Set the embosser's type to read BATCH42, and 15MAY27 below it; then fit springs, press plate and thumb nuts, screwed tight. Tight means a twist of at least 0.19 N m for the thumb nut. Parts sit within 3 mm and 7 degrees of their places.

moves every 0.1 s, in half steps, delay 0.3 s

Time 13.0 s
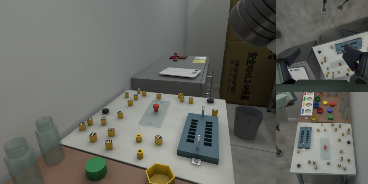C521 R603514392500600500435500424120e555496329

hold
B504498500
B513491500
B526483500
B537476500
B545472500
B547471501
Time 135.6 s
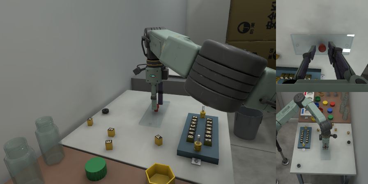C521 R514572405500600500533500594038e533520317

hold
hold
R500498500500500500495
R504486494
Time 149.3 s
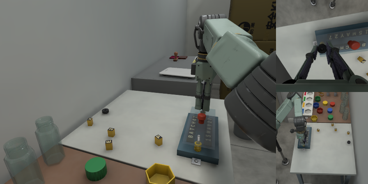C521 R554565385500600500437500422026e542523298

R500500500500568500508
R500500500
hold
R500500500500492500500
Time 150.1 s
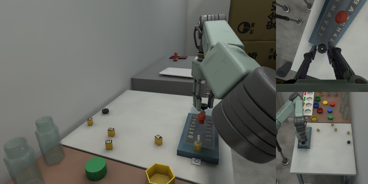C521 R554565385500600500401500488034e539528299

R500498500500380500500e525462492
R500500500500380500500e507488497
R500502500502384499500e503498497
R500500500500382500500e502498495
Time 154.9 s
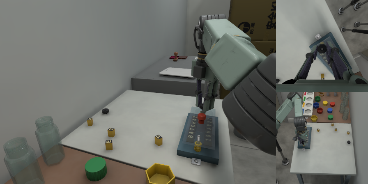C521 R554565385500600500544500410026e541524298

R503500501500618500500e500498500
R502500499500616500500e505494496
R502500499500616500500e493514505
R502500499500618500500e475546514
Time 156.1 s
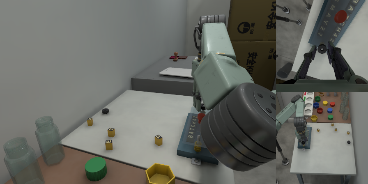C521 R554565385500600500400500495034e536534302

R500500500500384500500
R500500500500380500500e547426482
R500500500502384499500e532456488
R500498500502380499500e511488496
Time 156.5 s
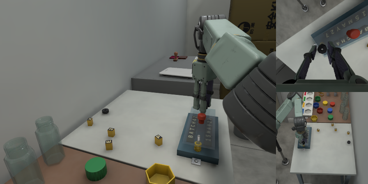C521 R554565385500600500427500432034e541523298

R500500500500382500500e497504499
R500500500500380500500e504494500
R500500500500380500500e508490499
R500500500500380500500e504496499
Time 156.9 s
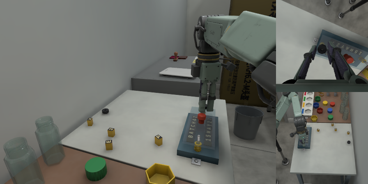C521 R554565385500600500507500400034e548514295

R500500500500382500500e498504501
R500500500500384500500e496506501
R500500500500382500500e496504501
R500500500500384500500e498502501
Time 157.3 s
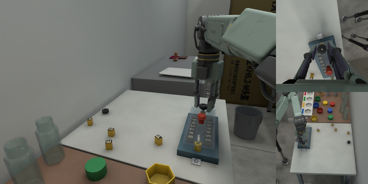C521 R554565385500600500583500444034e549512295

R500500500500382500500e500500500
R500500500500384500500e500500500
R500500500500384500500e500500500
R500500500500384500500e498504501
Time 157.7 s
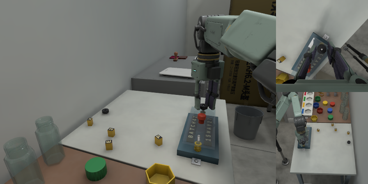C521 R554565385500600500595500530034e548513295

R500500500500382500500e498504501
R500500500500380500500e504494500
R500500500500380500500e506490500
R500500500500384500500e503496501
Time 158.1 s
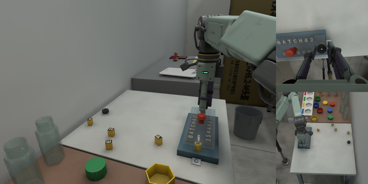C521 R554565385500600500538500593034e548513295

R500500500500384500500e500500500
R500500500499382498500e498502501
R500500500499390498489e501496502
R500500500500430500500
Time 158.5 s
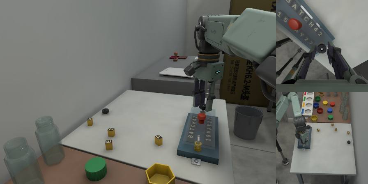C521 R554565385500600500450500587034e549512295

hold
hold
R500500500500500500500
Re496506501
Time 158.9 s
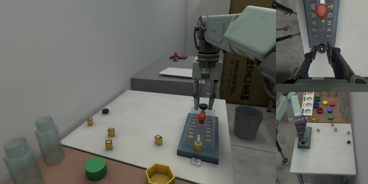C521 R554565385500600500408500540028e549511295

hold
hold
hold
R500500500500550500500
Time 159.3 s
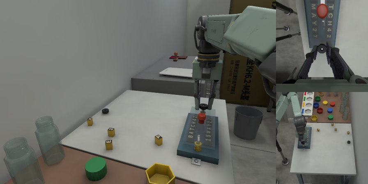C521 R554565385500600500408500540026e549511295

R500500500500600500500
R500500500500618500500e451578517
R500500500500618500500e469550514
R500500500500618500500e493510505
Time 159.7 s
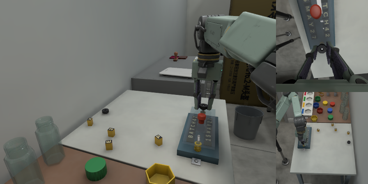C521 R554565385500600500421500562026e547514295

R500500500500618500500e504494499
R500500500500620500500e504494499
R500500500500620500500e497504503
R501500502500618500500e496506500
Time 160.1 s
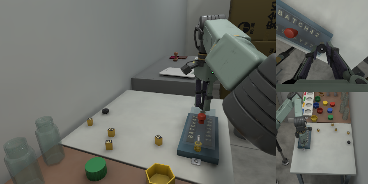C521 R554565385500600500498500600026e541524298

R501500502500618500500e500498500
R501500502500620500500e504492499
R501500502500618500500e498502501
R501500502500618500500e496506501
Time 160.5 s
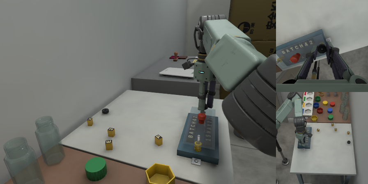C521 R554565385500600500577500564026e541524298

R501500502500620500500e498502501
R501500502500616500500e502494499
R501500502500620500500e500498500
R501500502499618498500e499500498
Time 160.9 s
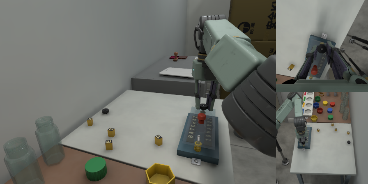C521 R554565385500600500598500480026e541524298

R503500501499618498500e500498500
R503500501500616500500e498502501
R503500501500620500500e498502501
R503500501499620498500e500498500
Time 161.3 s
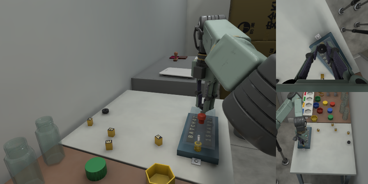C521 R554565385500600500545500411026e541524298

R503500501499618498500e503494497
R503500501500618500500e504494499
R502500499500618500500e496508501
R502500499500620500500e479536513
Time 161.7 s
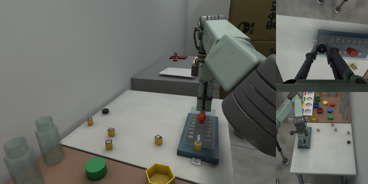C521 R554565385500600500458500409026e541524298

R502500499500612500510
R502500499499570498508
hold
R500500500
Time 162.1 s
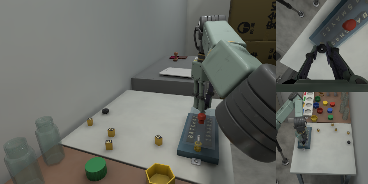C521 R554565385500600500403500475026e540527299

R500500500500492500500
R500500500500450500500e518466486
R500500500500406500500
R500500500500386500500e541428479
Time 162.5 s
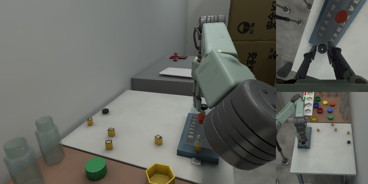C521 R554565385501600500400501494034e537533301

R500500500500382500500
R500500500500380500500
R500500500500382500500e527460492
R500500500500380500500e507490497
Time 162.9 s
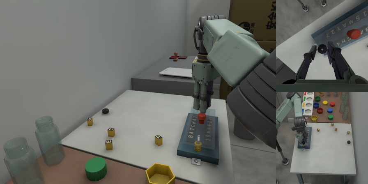C521 R554565385500600500427500432034e542522297

R500500500500380500500e497506499
R500500500500382500500e496508500
R500500500500384500500e497506499
R500500500500382500500e499502498
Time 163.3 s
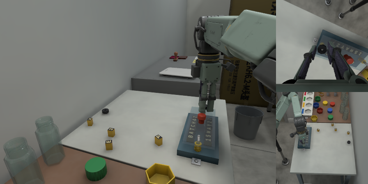C521 R554565385500600500509500400034e548513295

R500500500500382500500e506492498
R500500500500384500500e507490497
R500500500500382500500e500500500
R500500500500380500500e496506501
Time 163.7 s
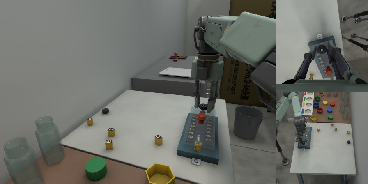C521 R554565385500600500583500444034e548514295

R500500500500384500500e498504501
R500500500500382500500e498504501
R500500500500382500500e500500500
R500500500500382500500e501498502
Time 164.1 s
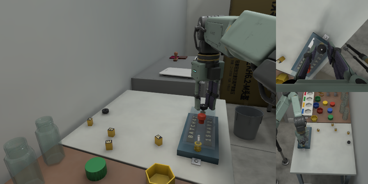C521 R554565385500600500598500519034e548513295

R500500500500382500500e501498502
R500500500500382500500e498502501
R500500500500382500500e501498502
R500500500500380500500e503496501
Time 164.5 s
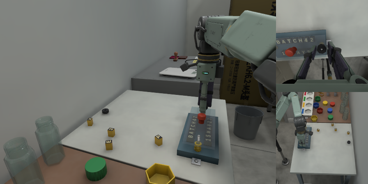C521 R554565385500600500536500593034e548513295

R500500500499384498500e503496501
R500500500499382498500e501498502
R500500500500390500487e498504501
R500500500500430500500e498504501
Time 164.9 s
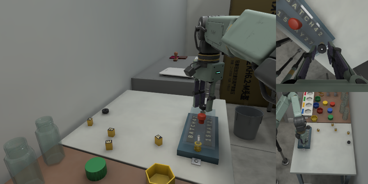C521 R554565385500600500450500587034e548513295

R500500500500474500500
hold
hold
hold
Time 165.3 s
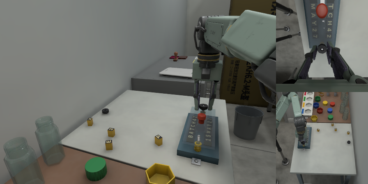C521 R554565385500600500408500539027e548513295

R500500500500500500495
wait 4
R500500500500550500500
R500500500500600500500e458564512
R500500500500618500500
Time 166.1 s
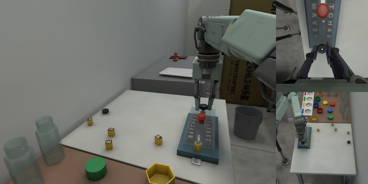C521 R554565385500600500408500539026e548513295

R500500500500618500500e477538511
R498500501500618500500e496506501
R498500501500618500500e504492499
R499500503500616500500e498500501
